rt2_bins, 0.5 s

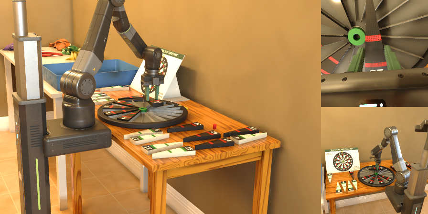R 487 116 93, 0 1 -100, 100 -3 0, 40. Base. Camera -553 -1919 700, 45 85 -28, 88 -47 2

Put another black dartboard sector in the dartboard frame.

0 126 53 115 128 127 190 185 128 128 128
